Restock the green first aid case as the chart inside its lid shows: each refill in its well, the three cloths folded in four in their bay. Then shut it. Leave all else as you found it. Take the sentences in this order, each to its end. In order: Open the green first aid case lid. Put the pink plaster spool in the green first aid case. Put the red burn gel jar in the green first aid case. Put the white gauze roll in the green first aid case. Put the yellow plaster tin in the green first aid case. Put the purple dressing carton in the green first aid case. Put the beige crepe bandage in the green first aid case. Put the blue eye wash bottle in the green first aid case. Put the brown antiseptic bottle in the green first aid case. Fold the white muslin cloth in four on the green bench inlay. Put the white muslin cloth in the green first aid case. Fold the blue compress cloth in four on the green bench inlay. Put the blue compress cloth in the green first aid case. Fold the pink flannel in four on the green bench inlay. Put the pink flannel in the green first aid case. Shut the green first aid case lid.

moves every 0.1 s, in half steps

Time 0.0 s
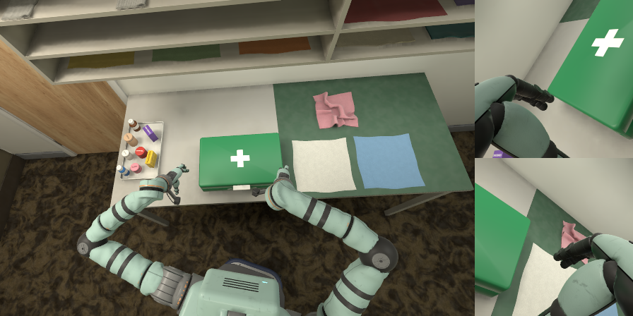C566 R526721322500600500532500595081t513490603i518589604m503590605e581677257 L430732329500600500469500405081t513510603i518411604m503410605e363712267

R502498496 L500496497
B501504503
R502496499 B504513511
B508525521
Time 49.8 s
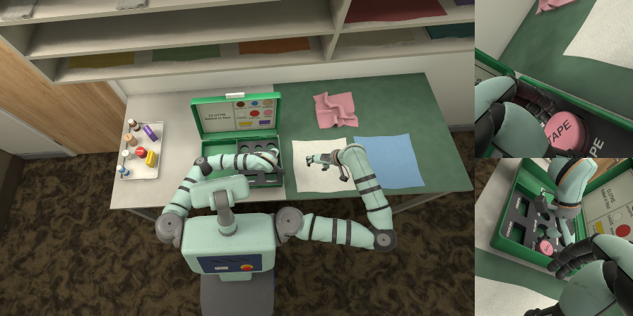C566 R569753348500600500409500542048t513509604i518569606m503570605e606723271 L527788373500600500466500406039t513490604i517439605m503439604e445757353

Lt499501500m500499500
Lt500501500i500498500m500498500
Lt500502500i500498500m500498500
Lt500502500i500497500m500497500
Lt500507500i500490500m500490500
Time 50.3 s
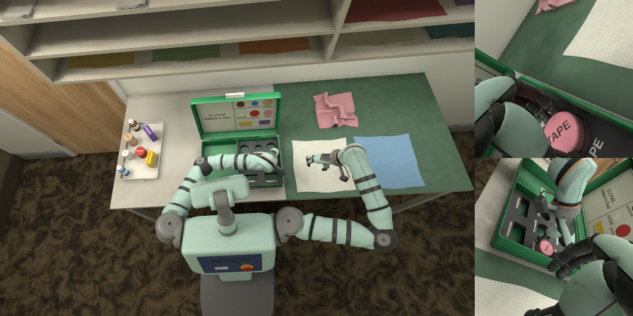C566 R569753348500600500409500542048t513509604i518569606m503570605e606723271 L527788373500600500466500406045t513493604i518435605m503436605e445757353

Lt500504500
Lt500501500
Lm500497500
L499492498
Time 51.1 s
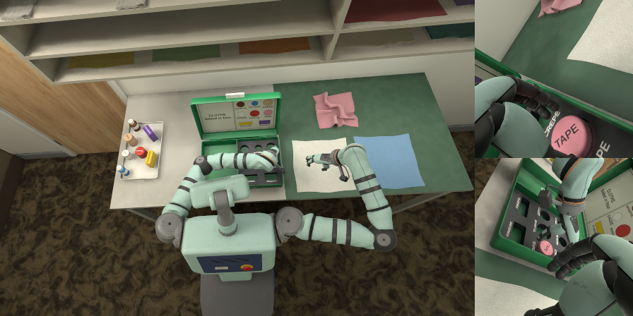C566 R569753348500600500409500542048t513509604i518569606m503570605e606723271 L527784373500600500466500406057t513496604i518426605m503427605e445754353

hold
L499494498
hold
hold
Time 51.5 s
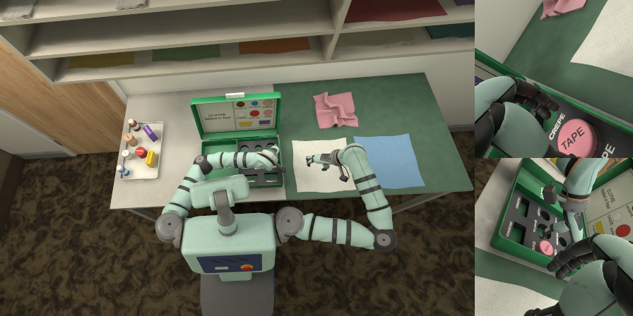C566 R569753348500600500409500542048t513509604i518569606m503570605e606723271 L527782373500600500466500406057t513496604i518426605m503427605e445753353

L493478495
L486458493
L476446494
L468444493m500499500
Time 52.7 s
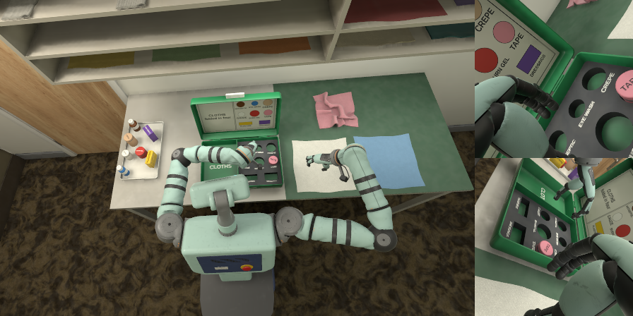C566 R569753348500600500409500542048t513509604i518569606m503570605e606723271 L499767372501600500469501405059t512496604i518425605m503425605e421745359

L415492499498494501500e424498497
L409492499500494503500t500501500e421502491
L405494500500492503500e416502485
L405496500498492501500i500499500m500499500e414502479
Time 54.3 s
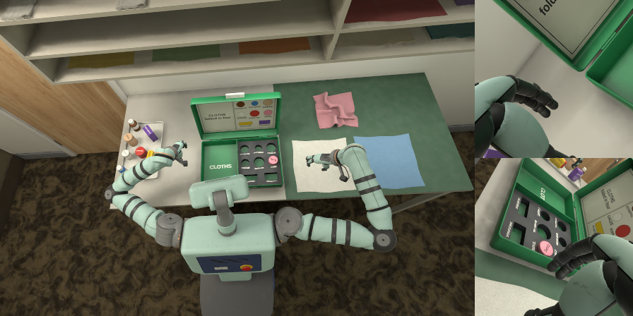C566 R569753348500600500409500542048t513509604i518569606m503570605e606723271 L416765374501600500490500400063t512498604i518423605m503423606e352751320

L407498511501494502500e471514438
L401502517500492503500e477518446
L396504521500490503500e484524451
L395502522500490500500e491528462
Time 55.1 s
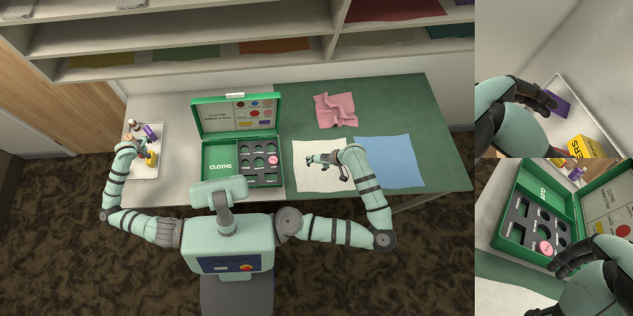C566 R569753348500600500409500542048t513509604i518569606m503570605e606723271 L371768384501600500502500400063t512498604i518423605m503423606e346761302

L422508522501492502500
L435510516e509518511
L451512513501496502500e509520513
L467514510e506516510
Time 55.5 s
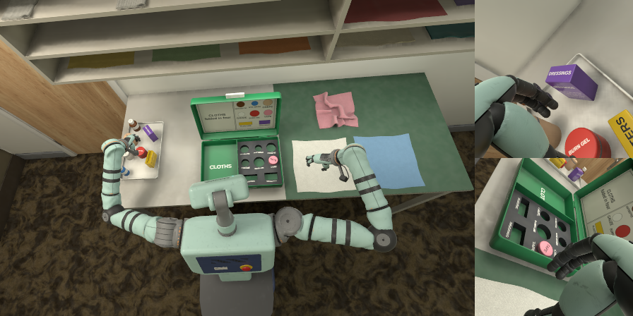C566 R569753348500600500409500542048t513509604i518569606m503570605e606723271 L356770388501600500506500400063t512498604i518423605m503423606e347764303

L483516504500498503500e505516506
L493518501
L496528498
L499536498
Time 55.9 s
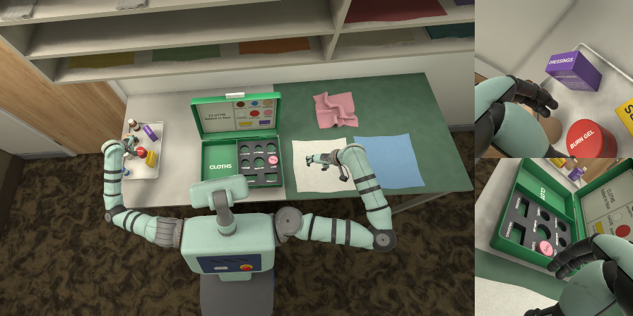C566 R569753348500600500409500542048t513509604i518569606m503570605e606723271 L353776389500600500507500400063t512498604i518423605m503423606e348768302

L499542498
L499544498
L500536497
L500526497
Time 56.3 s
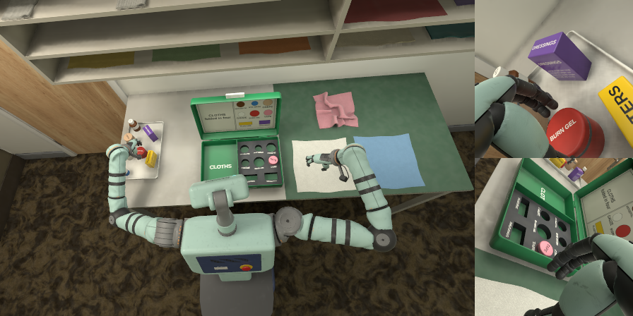C566 R569753349500600500409500542048t513509604i518569606m503570605e606723271 L353785389500600500507500400063t512498604i518423605m503423606e350774300

L500512497
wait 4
L502498499
hold
L502496499
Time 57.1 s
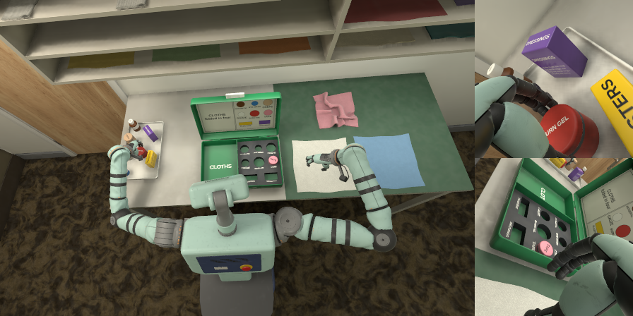C566 R569753348500600500409500542048t513509604i518569606m503570605e606723271 L353787389500600500507500400063t512498604i518423605m503423606e350775300

L502496499
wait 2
Lt500495500i500505500m500505500
hold
Lt500495500i500505500
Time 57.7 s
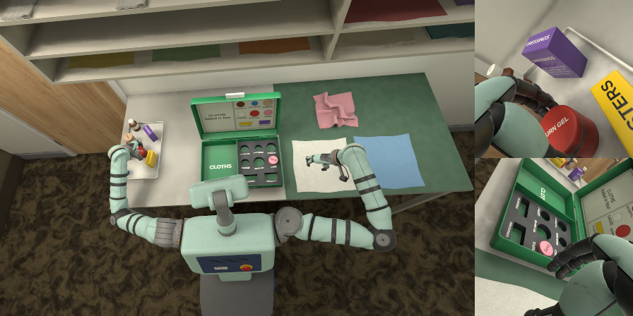C566 R569753348500600500409500542048t513509604i518569606m503570605e606723271 L353787389500600500507500400055t513495604i518427605m503427606e350775300

Lt500495500i500505500m500505500
Lt500495500i500505500m500505500
Li500505500m500505500
Lt500501500i500501500m500506500
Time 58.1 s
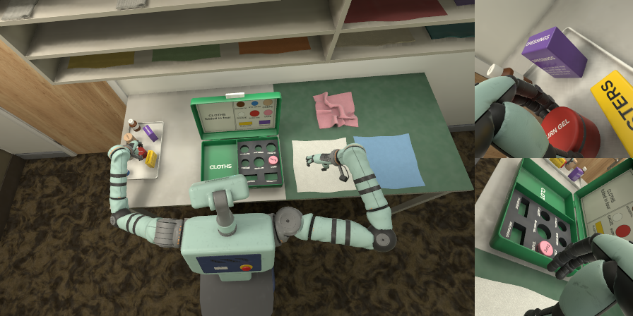C566 R569753348500600500409500542048t513509604i518569606m503570605e606723271 L353787389500600500507500400047t513491605i518431605m503432606e350775300

Lt500497500i500502500m500501499
Lt500491500i500504500m500502499
Lt501485499i500508499m501503499
Lt501485498i500508499
Lt501485498i500510499m500506499
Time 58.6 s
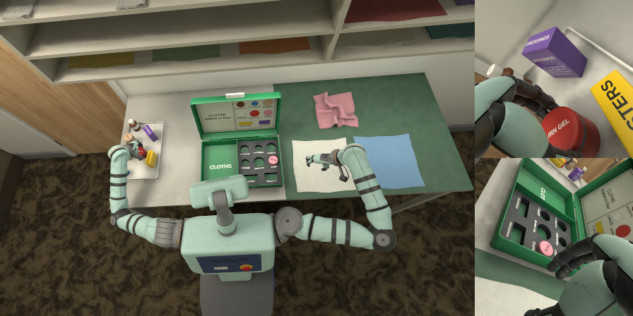C566 R569753348500600500409500542048t513509604i518569606m503570605e606723271 L353787389500600500507500400045t513490605i518432605m504432605e350775300

Lm500506499
Li499510499
hold
L500488497
L500476497e501492510
L500460497e498482513
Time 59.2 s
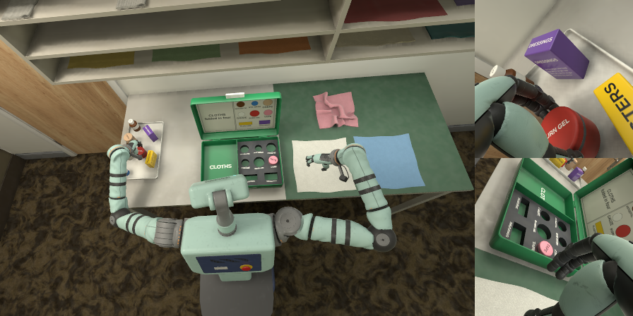C566 R569753348500600500409500542048t513509604i518569606m503570605e606723271 L353785389499600500507500400045t513490605i518432605m503432605e350774300

L503444497e493468514
L503438497e490462513
L502444496e490462513
L505454496e494472511
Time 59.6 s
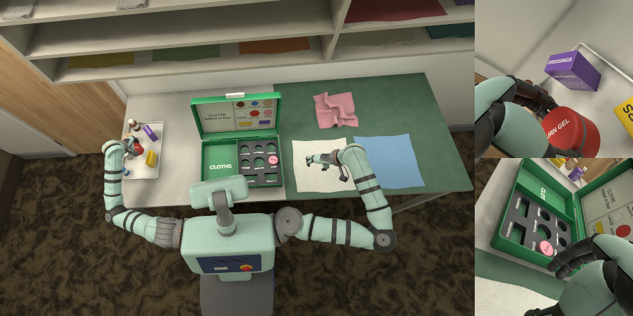C566 R569753348500600500409500542048t513509604i518569606m503570605e606723271 L354774389499600500507500400045t513490605i518432605m503432605e348767302

L505464496
L512474492
L527480485502502499500
L544482481502504499500
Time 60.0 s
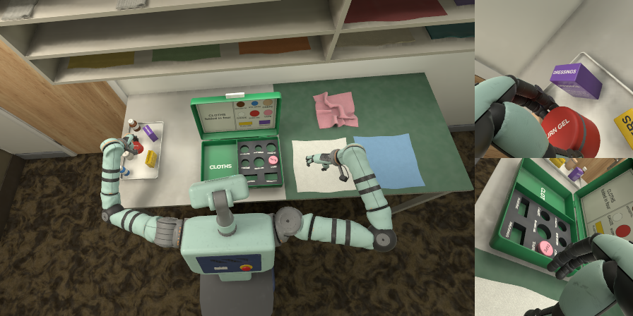C566 R569753349500600500409500542048t513509604i518569606m503570605e606723271 L357768387500600500506500400045t513490605i518432605m503432605e347763302

L560484475500504500500
L575484470499506498500e495486494
L586486468499508498500e497484503
L596488468499508498500e497476505
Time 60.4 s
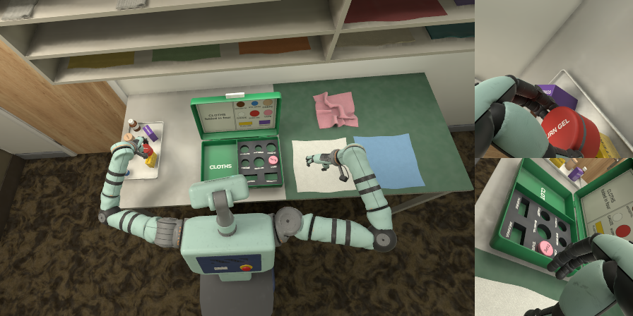C566 R569753348500600500409500542048t513509604i518569606m503570605e606723271 L373765381499600500502500400045t513490605i518432605m503432605e346759301

L600488466499510498500e499470514
L603490467500510500500e501464520
L606492470500508497500e506466532
L604490474500508497500e514470546
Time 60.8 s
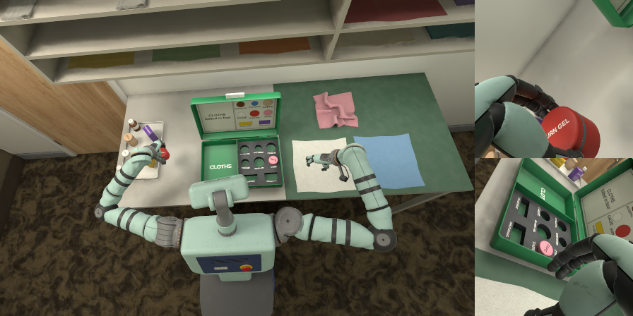C566 R569753348500600500409500542048t513509604i518569606m503570605e606722271 L396764375499600500496500400045t513490605i518432605m503432605e346751305

L601494479500510497500e518482558
L596494486500510497500e529488570
L592496490499508498500e537494577
L593494494499508498500e546496582
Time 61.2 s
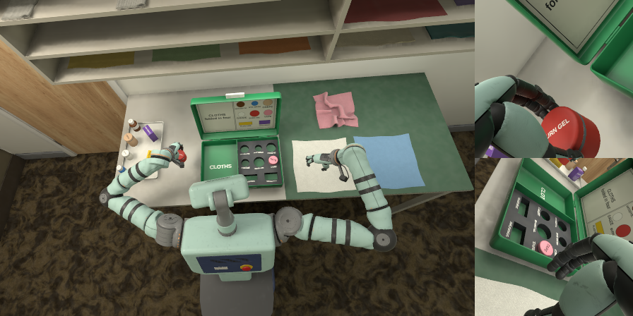C566 R569753349500600500409500542048t513509604i518569606m503570605e606723271 L417763372499600500490500401045t513490605i518432605m503432605e352747319

L598496495500508497500e556498586
L601496495502510499500e566496586
L605496497502510499500e575492584
L608496497500508497500e583490579
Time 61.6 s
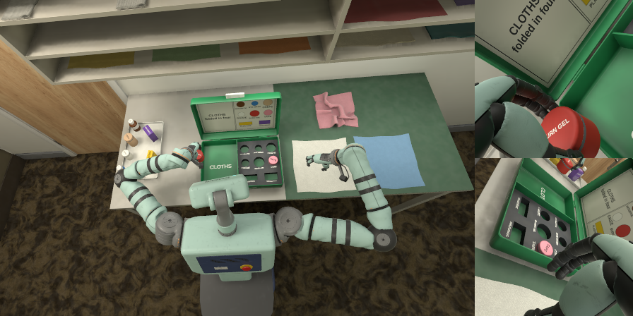C566 R569753349500600500409500542048t513509604i518569606m503570605e606723271 L440763371499600500483500401045t513490605i518432605m503432605e366744338

L610498496500508497500e591494572
L611496497502510499500e597494564
L608498497502510499500e599496554
L605500497500510497500e600502543
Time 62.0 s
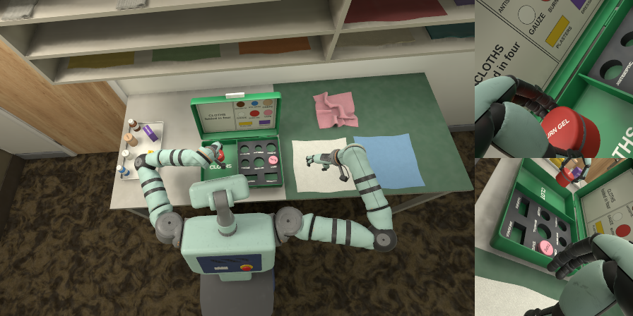C566 R569753348500600500409500542048t513509604i518569606m503570605e606723271 L464764371499600500477500403045t513490605i518432605m503432605e387741353

L604498498500508497500e598506534
L598498497500508497500
L592500500502508499500
L585500498502508499500
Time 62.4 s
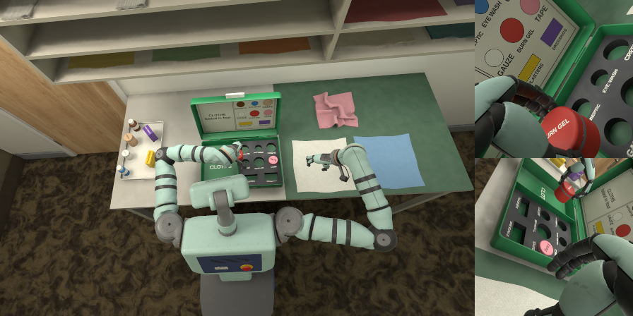C566 R569753348500600500409500542048t513509604i518569606m503570605e606723271 L487764371499600500471499404045t513490605i518432605m503432605e409740359

L578500499500506497500e573518506
L568500499500506497500e567524501
L557502499
L546502498502504496500
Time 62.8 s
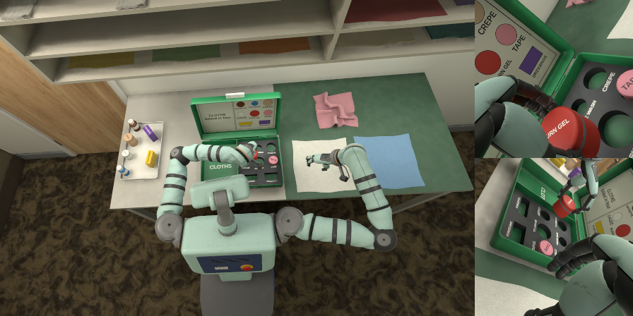C566 R569753349500600500409500542048t513509604i518569606m503570605e606722271 L502765371499600499467499405045t513490605i518432605m503432605e424742359

L533502498
L523508499
L513516500
L507530499
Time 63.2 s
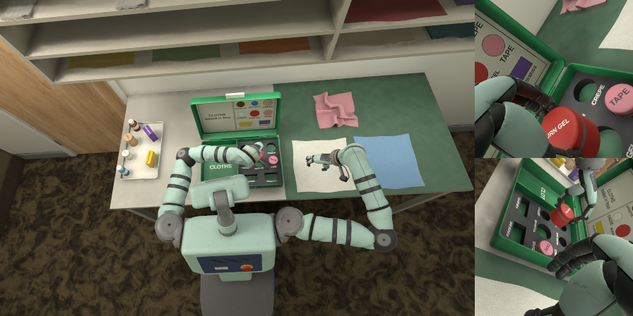C566 R569753348500600500409500542048t513509604i518569606m503570605e606722271 L508768371500600500466500406045t513490605i518432605m503432605e429744358

L503546497
L502548496500500500500e503546495
L500538497
L499522498
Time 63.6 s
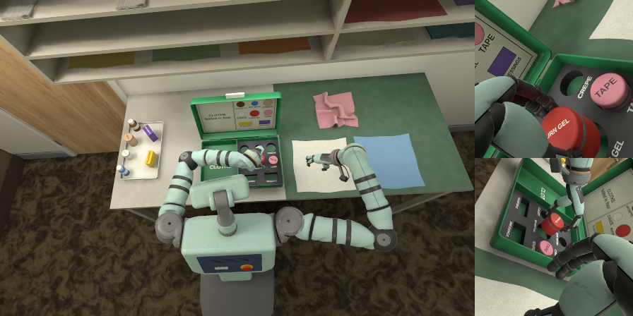C566 R569753349500600500409500542048t513509604i518569606m503570605e606722271 L509778371500600500466500406045t513490605i518432605m503432605e429753358

L499506498
hold
L497496497
hold
L497498497
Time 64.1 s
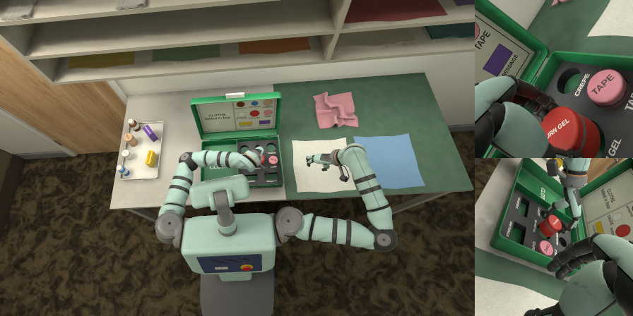C566 R569753348500600500409500542048t513509604i518569606m503570605e606722271 L509780371500600500466500406045t513490605i518432605m503432605e429754357

L499498498
L499500498
L499504498
L499506498
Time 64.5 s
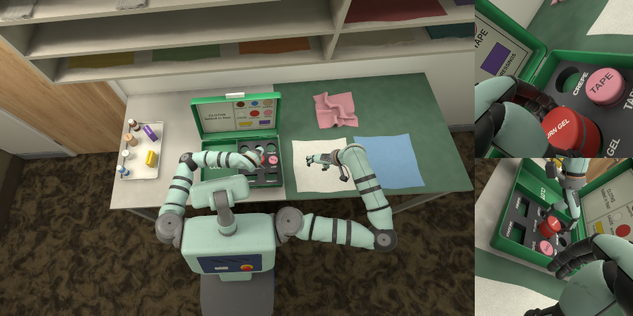C566 R569753348500600500409500542048t513509604i518569606m503570605e606722271 L509781371500600500466500406045t513490605i518432605m503432605e429754357

L499506498
L497508497
L497510497
L499512498
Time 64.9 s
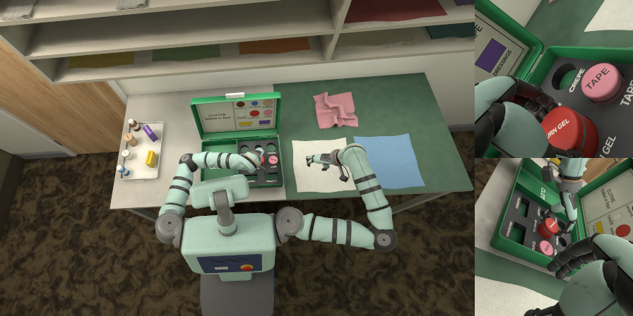C566 R569753348500600500409500542048t513509604i518569606m503570605e606722271 L509784371500600500466500406045t513490605i518432605m503432605e428756357

L499514498
L497512497
L497508497
L499504498
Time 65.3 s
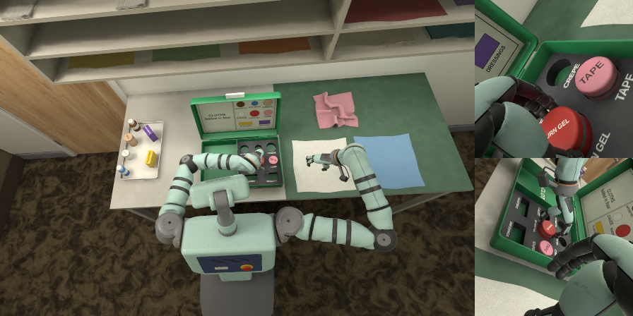C566 R569753348500600500409500542048t513509604i518569606m503570605e606722271 L509787371500600500466500406045t513490605i518432605m503432605e428758357

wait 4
L497498497
L496498495
hold
Lt499486498
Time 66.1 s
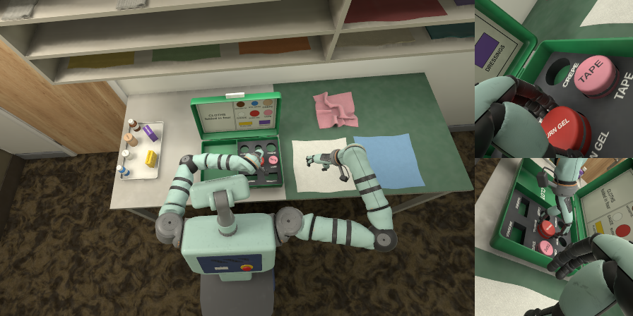C566 R569753348500600500409500542048t513509604i518569606m503570605e606722271 L509787371500600500466500406045t513490605i518432605m503432605e428759356

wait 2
Lt500493500i500505500m500503500
Lt501500500i500499500m500501500
Lt501501500m500499500
Lt501501500i500498500m500498500
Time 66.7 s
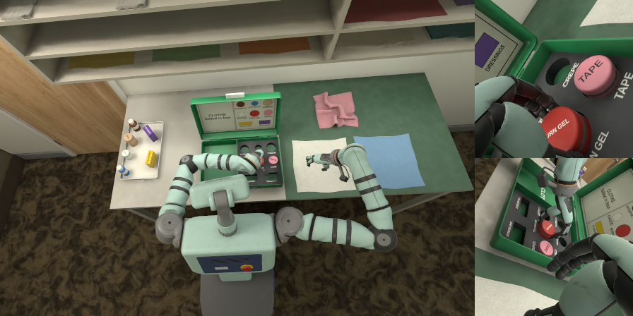C566 R569753348500600500409500542048t513509604i518569606m503570605e606722271 L509787371500600500466500406048t513491605i518431605m503431606e428759356

Lt500502500i500498500m500497500
Lt500503500i500497500m500497500
Lt500507500i500493500m500493500
Lt500506500
hold
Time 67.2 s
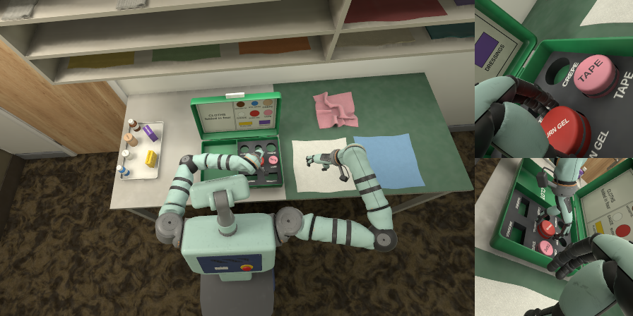C566 R569753348500600500409500542048t513509604i518569606m503570605e606722271 L509788371500600500466500406061t513498605i518424606m503424606e428759356

hold
L499492498
L499486498
L497474497
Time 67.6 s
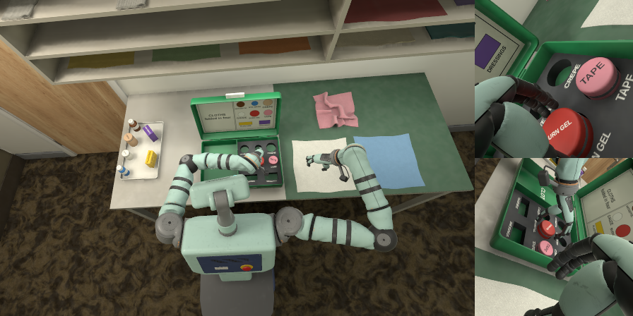C566 R569753348500600500409500542048t513509604i518569606m503570605e606722271 L509786371500600500466500406063t513499605i518423606m503423606e428758357

L497462497
L499466498
L499482498
hold
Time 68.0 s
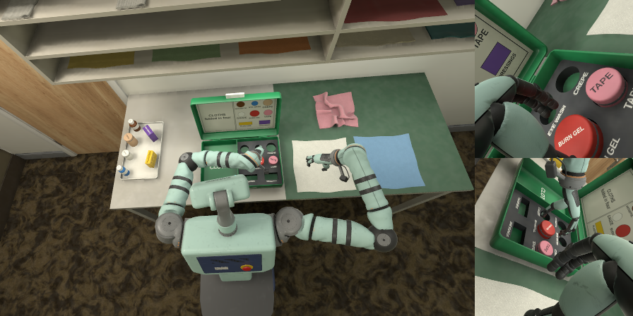C566 R569753348500600500409500542048t513509604i518569606m503570605e606722271 L509781371500600500466500406063t513499605i518423606m503423606e428754357

hold
L492482497
L488466495
L481454493
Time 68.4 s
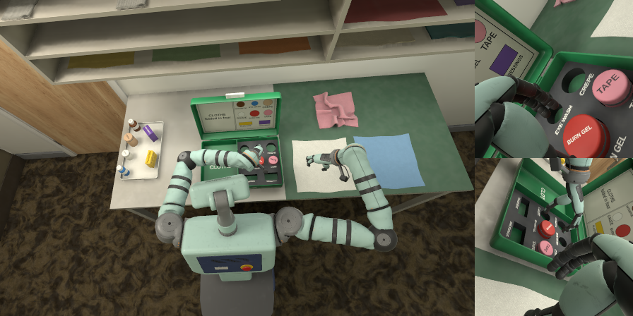C566 R569753348500600500409500542048t513509604i518569606m503570605e606722271 L508776371500600500466500406063t513499605i518423606m503423606e427751358

L472448492
L465460496t500496500i500502500m500501499e474482504
L458478497500498500500t500499500i500501500m500501500e467496502
L449488499500496500500t500496500i500502500m500502500e457494502
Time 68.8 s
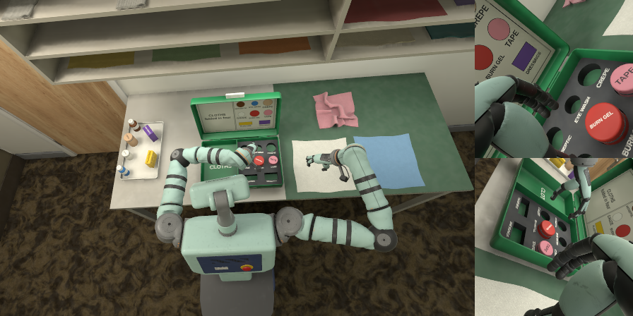C566 R569753348500600500409500542048t513509604i518569606m503570605e606722271 L499769370501600500467501406060t513497605i518424605m503424605e421746359

L442488500498494501500t500499500e450490500
L433488499498492501500t500496500i500502500e443490499
L428488499501490502500t500501500i500499500e438490495
L421490500500488500500t500501500i500501500e431490491
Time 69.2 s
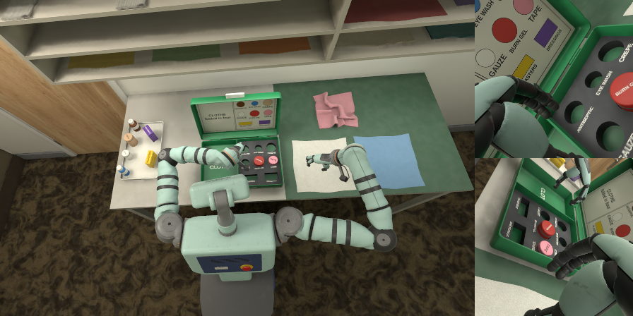C566 R569753348500600500409500542048t513509604i518569606m503570605e606723271 L484768371501600501473501404057t513495605i518425605m503425605e408744359

L416490501498486501500t500501500i499500500e426488484
L411492500498486501500i500501500m500501500e424490479
L408492500498484501500t500499500i500502500m500502500e420494474
L405494503498484501500t500496500
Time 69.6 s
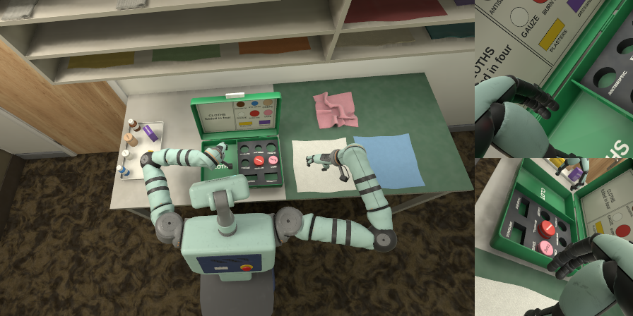C566 R569753348500600500409500542048t513509604i518569606m503570605e606723271 L465766371501600500484500401056t513495605i518427605m503426605e390742354

L403494504500484503500t500499500
L402494503500482503500t500497500i500502500m500501500
L400494504498482501500t500493500i500505500m500503500e423506447
L400494504500484500500t500498500i500501500m500501500
